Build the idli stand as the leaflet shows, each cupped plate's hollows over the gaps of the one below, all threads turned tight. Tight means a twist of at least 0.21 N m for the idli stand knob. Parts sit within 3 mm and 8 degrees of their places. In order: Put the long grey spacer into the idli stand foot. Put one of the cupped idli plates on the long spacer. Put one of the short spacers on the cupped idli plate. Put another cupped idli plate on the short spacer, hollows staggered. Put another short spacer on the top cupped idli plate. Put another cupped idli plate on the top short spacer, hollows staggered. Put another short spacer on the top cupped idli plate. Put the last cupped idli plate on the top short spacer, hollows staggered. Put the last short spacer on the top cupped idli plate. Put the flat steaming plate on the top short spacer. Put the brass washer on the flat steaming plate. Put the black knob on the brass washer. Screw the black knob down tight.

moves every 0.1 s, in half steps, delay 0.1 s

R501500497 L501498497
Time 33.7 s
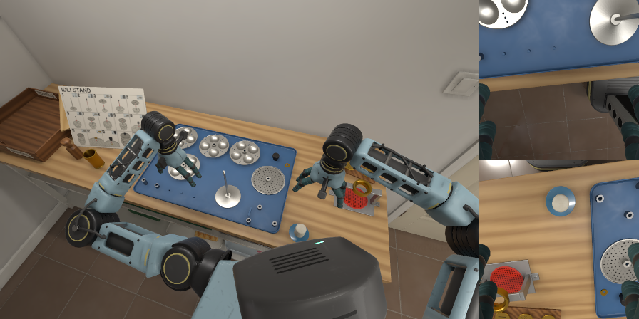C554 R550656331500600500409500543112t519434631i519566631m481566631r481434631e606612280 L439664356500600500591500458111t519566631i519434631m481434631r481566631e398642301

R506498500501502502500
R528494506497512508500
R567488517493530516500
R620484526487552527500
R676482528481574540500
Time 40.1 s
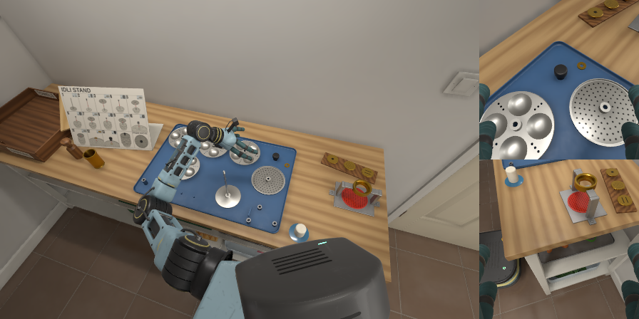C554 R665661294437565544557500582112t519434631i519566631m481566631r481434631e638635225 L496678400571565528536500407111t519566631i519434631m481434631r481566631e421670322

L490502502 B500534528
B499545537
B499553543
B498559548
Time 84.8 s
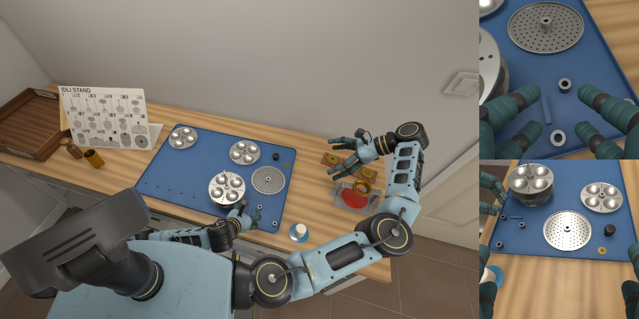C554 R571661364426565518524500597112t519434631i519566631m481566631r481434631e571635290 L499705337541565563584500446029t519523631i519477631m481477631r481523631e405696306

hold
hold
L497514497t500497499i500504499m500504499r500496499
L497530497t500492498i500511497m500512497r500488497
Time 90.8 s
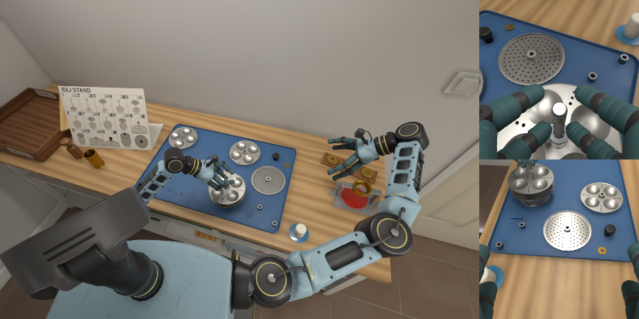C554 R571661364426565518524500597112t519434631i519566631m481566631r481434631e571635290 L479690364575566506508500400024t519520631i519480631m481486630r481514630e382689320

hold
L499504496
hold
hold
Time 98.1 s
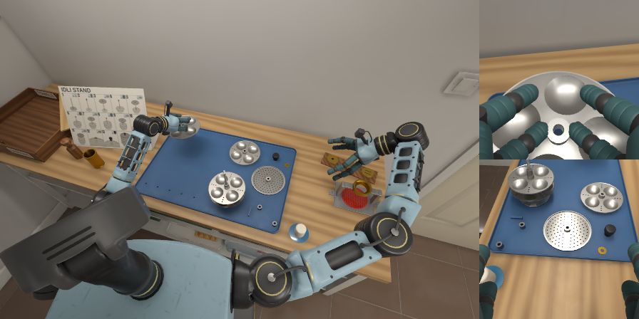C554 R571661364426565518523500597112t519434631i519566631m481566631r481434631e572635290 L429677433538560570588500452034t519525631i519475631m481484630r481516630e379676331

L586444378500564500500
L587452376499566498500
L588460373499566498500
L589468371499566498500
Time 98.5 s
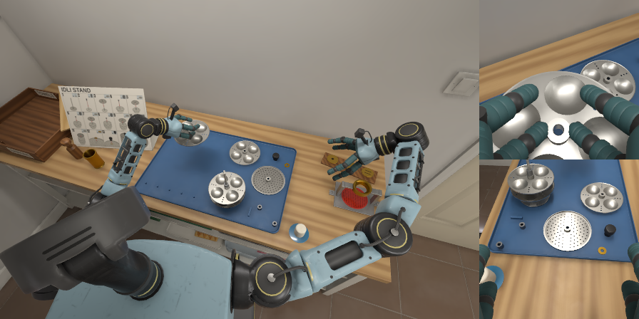C554 R571661364426565518524500597112t519434631i519566631m481566631r481434631e571635290 L446667410562560550563501422034t519525631i519475631m481484630r481516630e377677330

L589476371499566498500
L591482370500566500500
L591488370500566500500
L590494373500564500500
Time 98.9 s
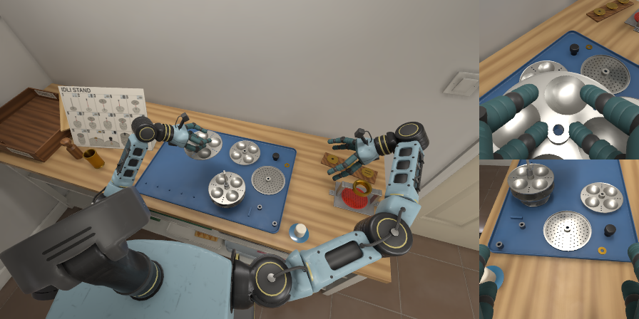C554 R571661364426565518524500597112t519434631i519566631m481566631r481434631e571635290 L459663391575560528535501406034t519525631i519475631m481484630r481516630e379678330

L584500379497560499500
L571502395497550499500
L553502417497540499500
L533500446499526498500
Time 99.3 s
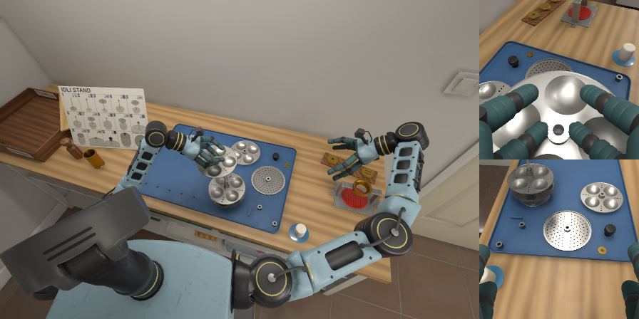C554 R571661364426565518524500597112t519434631i519566631m481566631r481434631e571635290 L474663369580560500499500400034t519525631i519475631m481484630r481516630e387679330

hold
hold
hold
hold
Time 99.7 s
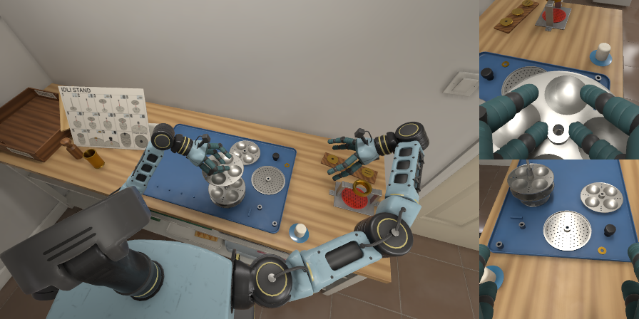C554 R571661364426565518524500597112t519434631i519566631m481566631r481434631e571635290 L477664364580560493491500400034t519525631i519475631m481484630r481516630e388679330

L501506497
L505514496
L503520497500498500500
L501522497
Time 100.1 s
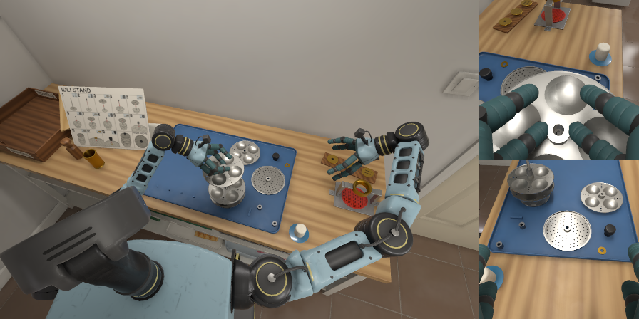C554 R571661364426565518524500597112t519434631i519566631m481566631r481434631e571635290 L478665364580560493491500400034t519525631i519475631m481484630r481516630e388680329

L499528498
L497538499500498500500
L497562497500496500500
L497580497
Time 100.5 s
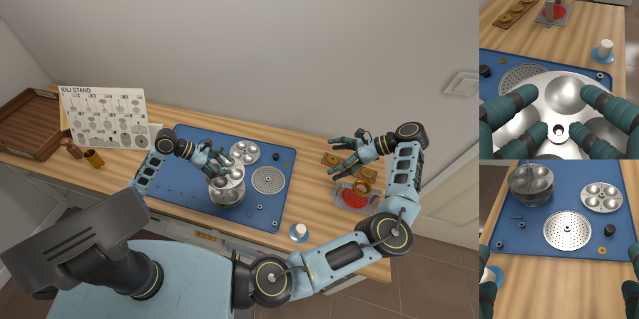C554 R571661364426565518524500597112t519434631i519566631m481566631r481434631e571635290 L478669364580560494492500400034t519525631i519475631m481484630r481516630e388682327

L497588497500496500500
L497582499500496500500
L499566498
L499548496
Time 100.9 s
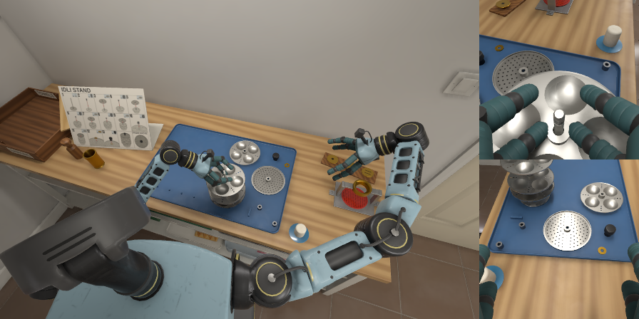C554 R571661364426565518524500597112t519434631i519566631m481566631r481434631e571635290 L478683364580560495494500400034t519525631i519475631m481484630r481516630e385688322

L497528497
hold
hold
hold
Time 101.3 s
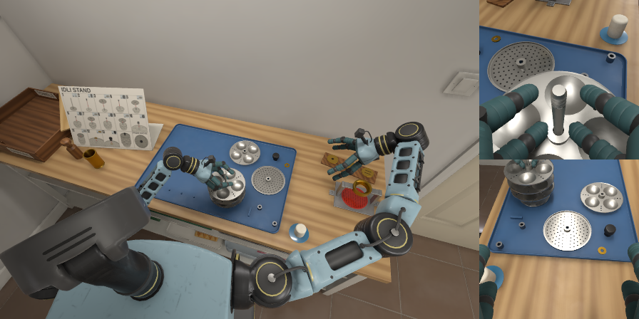C554 R571661364426565518524500597112t519434631i519566631m481566631r481434631e571635290 L478689364580560496495500400034t519525631i519475631m481484630r481516630e384690319

Lm500497499r500503499
Lm500489499r500510499
Lm500490499r500509499
Lm500489499r500511499
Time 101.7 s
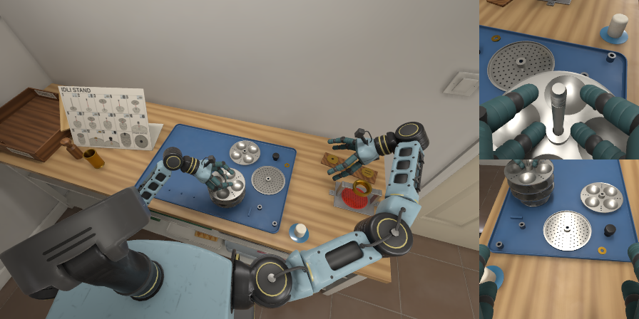C554 R571661364426565518524500597112t519434631i519566631m481566631r481434631e571635290 L478690364580560496495500400034t519525631i519475631m481478630r481520629e384690319

L499498498m500496501r500506501
Lm500500502r500502502
Lr500499502
Lm500502501
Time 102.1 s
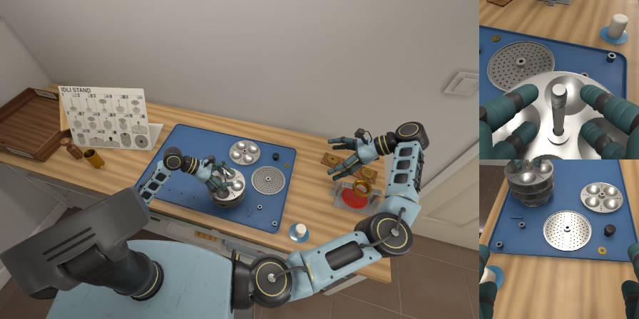C554 R571661364426565518524500597112t519434631i519566631m481566631r481434631e571635290 L478689364580560496495500400034t519525631i519475631m481473630r481527630e384690319

hold
Lm500501500
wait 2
L476486499
L451472500500498500500
L419456502500494500500
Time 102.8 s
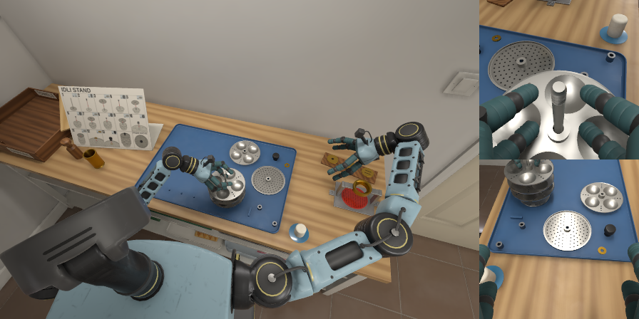C554 R571661364426565518524500597112t519434631i519566631m481566631r481434631e571635290 L475688364580560496495500400034t519525631i519475631m481474631r481526631e382690319

L396446502500490500500
L377442505500480500500
L367442507501470502500
L364446508501460502500
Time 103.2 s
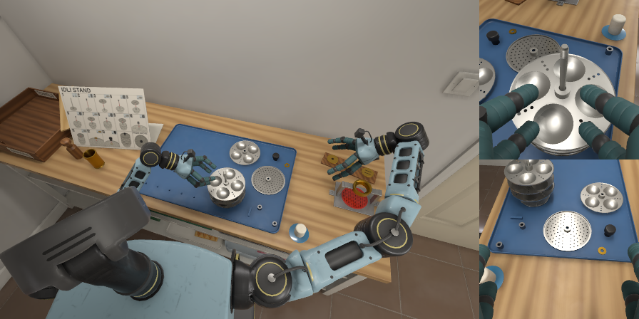C554 R571661364426565518524500597112t519434631i519566631m481566631r481434631e571635290 L460680365580560502503500400034t519525631i519475631m481474631r481526631e374689318

L362450509499454503500
L361454512499450503500
L359456512499450503500
L357458513499450503500
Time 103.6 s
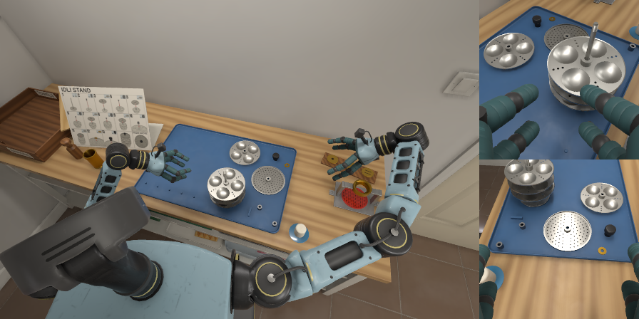C554 R571661364426565518524500597112t519434631i519566631m481566631r481434631e571635290 L437672368576561523529500404034t519525631i519475631m481474631r481526631e360688311

L357460513499448503500
L357464513498448501500
L356468511501448502500e457490450
L354470512499448503500
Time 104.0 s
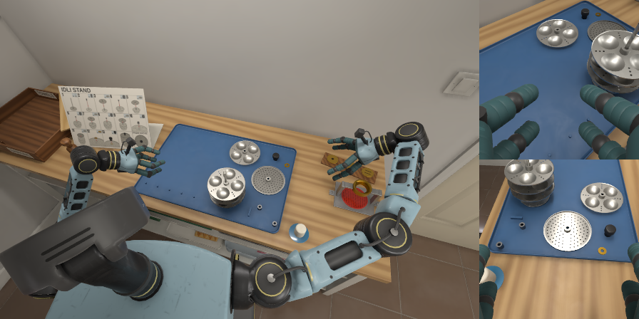C554 R571661364426565518523500597112t519434631i519566631m481566631r481434631e571635290 L410665372564562546558500419034t519525631i519475631m481474631r481526631e347685301

L352472513499448503500
L352474513498446501500
L352478513499446503500
L352480513499446503500
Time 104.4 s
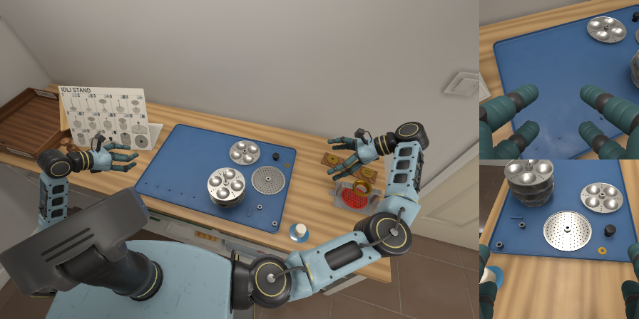C554 R571661364426565518524500597112t519434631i519566631m481566631r481434631e571635290 L389661375550562560577499436034t519525631i519475631m481474631r481526631e343684296

L351482513499446503500
L351484513498448501500
L351488513498448501500
L354490512498448501500
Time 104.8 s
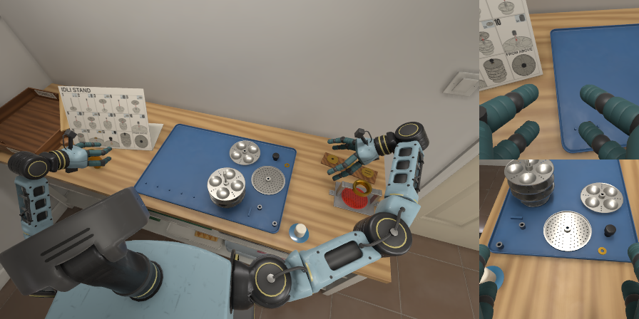C554 R571661364426565518524500597112t519434631i519566631m481566631r481434631e571635290 L361658378528563572594499465034t519525631i519475631m481474631r481526631e339682291

L361492512498450501500
L381494510499456503500
L406496507499466503500
L441496504499478503500
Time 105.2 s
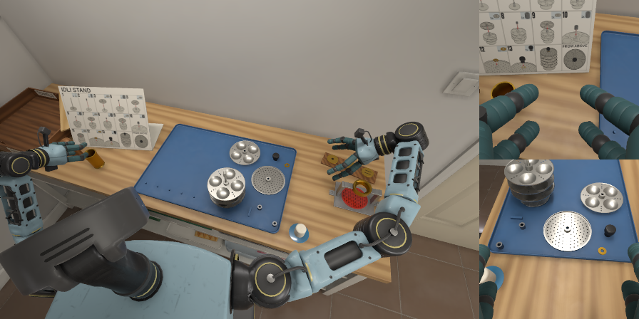C554 R571661364426565518524500597112t519434631i519566631m481566631r481434631e571635290 L341657381509564576599500489034t519525631i519475631m481474631r481526631e337680290

L468498502
hold
hold
hold
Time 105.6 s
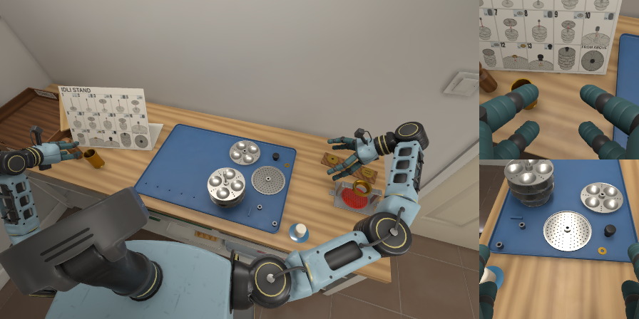C554 R571661364426565518524500597112t519434631i519566631m481566631r481434631e571635290 L337657381505564576600500494034t519525631i519475631m481474631r481526631e336679290

hold
R494500500
R473508513497498497500
R436522534491496493500e495514519
R384538556487496488500e488526530 Le499500498
R334550569485496484500e483542539 Le499500498
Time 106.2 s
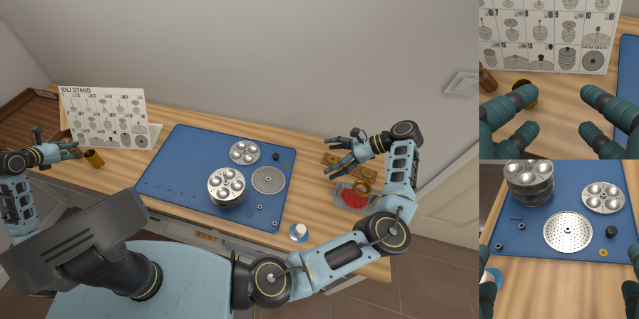C554 R565663368427567515522503597112t519434631i519566631m481566631r481434631e570637292 L337656381505564576600500494034t519525631i519475631m481474631r481526631e336679290

R293554568490498487500e479558538
R270544556499502492500e475574535
R269526535507508502500e474582527
R289502516514514509500e475584514 L500498496
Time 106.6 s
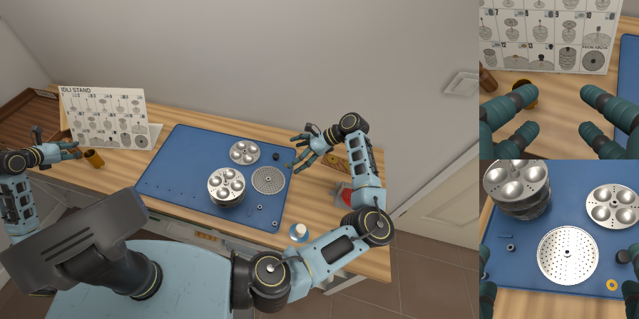C554 R532672379433573510522507597112t519434631i519566631m481566631r481434631e567647299 L337657381505565576600500494034t519525631i519475631m481474631r481526631e336679290

R328484499515516518500e478578504
R374476491514514520500e482564498
R424480491510510515500e488544496
R464488495
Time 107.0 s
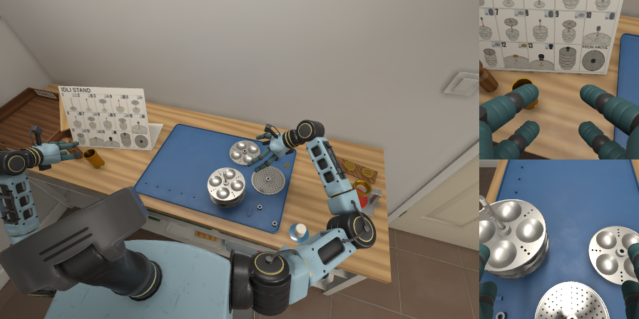C554 R506670381429568520528501596112t519434631i519566631m481566631r481434631e564656300 L337657381505565576600500494034t519525631i519475631m481474631r481526631e336679290

hold
hold
R499498498501500502500
hold
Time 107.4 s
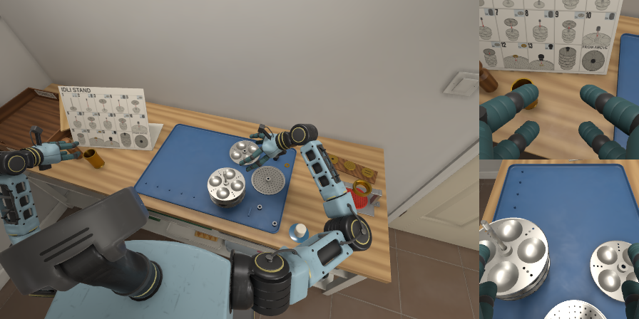C554 R501669381428565523531500595112t519434631i519566631m481566631r481434631e563659299 L337657381505565576600500494034t519525631i519475631m481474631r481526631e336679290

R501500497t500502500i500498500m500498500r500502500
R502508489500496500500t500512500i500488500m500488500r500512500
R506520476500490500500
R507530467500484500500t500511500i500489500m500489500r500511500
R509536462500480500500t500511499i500490499m500490499r500510499
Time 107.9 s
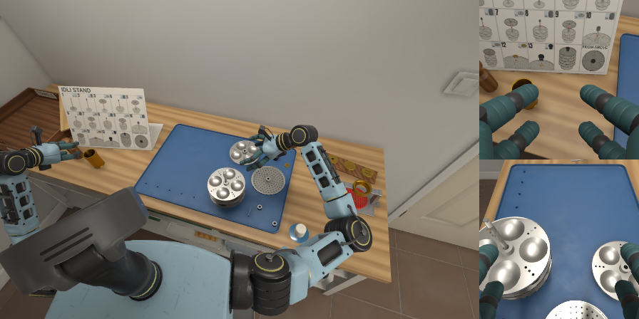C554 R501671379427565521528500596095t519445631i519556632m481556632r481444632e564660297 L337657381505565576600500494034t519525631i519475631m481474631r481526631e336679290

R509538462500480500500t500511500i500489500m500489500r500511500
R509538462500480500500t500511500i500489500m500489500r500511500
R507538463500480500500t500512500i500488500m500488500r500512500
R507538463500478500500t500512500i500489500m500489500r500511500
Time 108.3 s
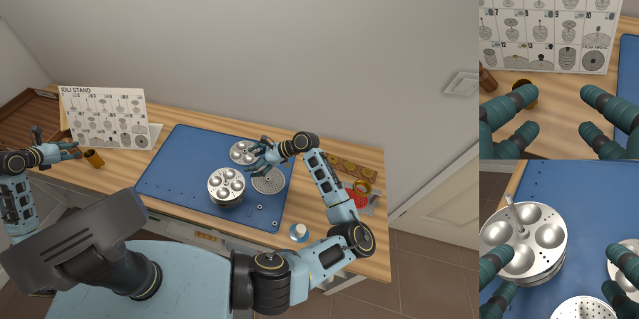C554 R503676373425564514518500598073t519456631i519545631m481545631r481455631e565661295 L337657381505565576600500494034t519525631i519475631m481474631r481526631e336679290

R507540463500478500500t500512500i500489500m500489500r500511500
R507540463499478498500t500512500i500488500m500488500r500512500
R507540463499480498500t500505500i500488500m500488500r500512500
R507540463499480498500t500505500i500495500m500495500r500505500
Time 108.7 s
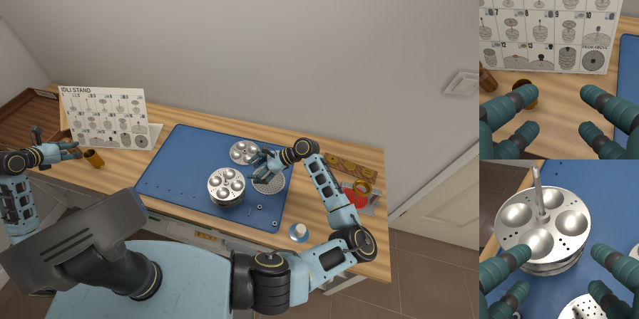C554 R504684367424565503504500600042t519473631i519531631m481531631r481469631e566663292 L337657381505565576600500494034t519525631i519475631m481474631r481526631e336679290

R508540465500480500500t500503500i500494500m500494500r500506500
R508540465500478500500t500505499i500493498m500493498r500507498
R508540465500478500500t500502500i500498500m500498500r500502500
R508540465500480500500i500499500m500499500r500501500
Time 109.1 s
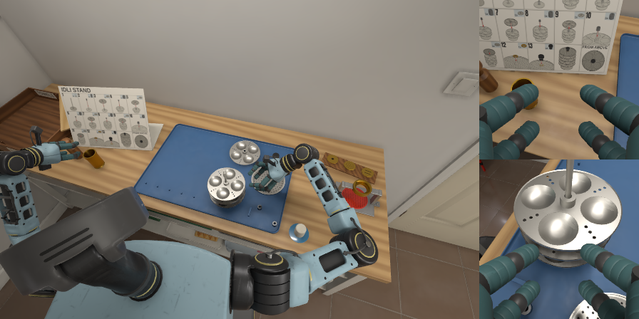C554 R505690361424565496494500600032t519476631i519524631m481524631r481476631e566664290 L337657381505564576600500494034t519525631i519475631m481474631r481526631e336679290

R506540466500480500500
R506542466499480498500
R506542466499480498500
R506542466499480498500
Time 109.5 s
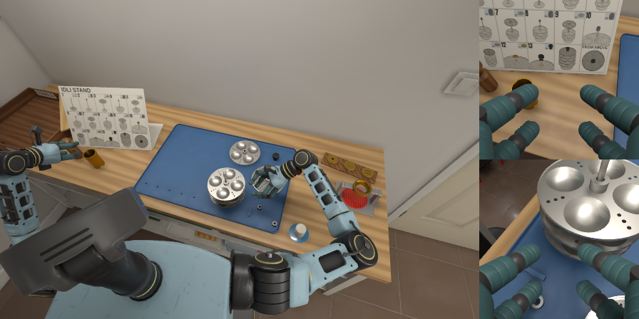C554 R506698355425565486481500598030t519477631i519523631m481523631r481477631e566665289 L337657381505564576600500494034t519525631i519475631m481474631r481526631e336679290

R506542466500480500500
R507540467502480499500
R507530474502484499500
hold
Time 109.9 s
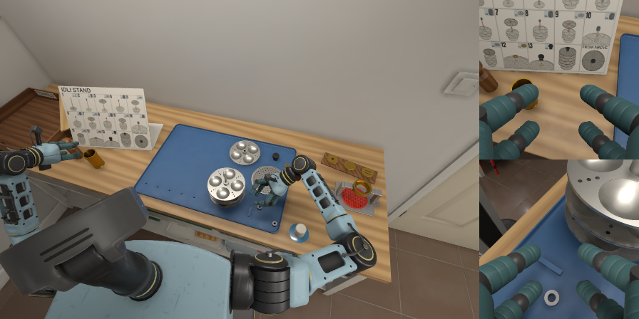C554 R507704350427565478471500596030t519477631i519523631m481523631r481477631e565667288 L337657381505565576600500494034t519525631i519475631m481474631r481526631e336679290

hold
hold
R499500498
hold
R499504498
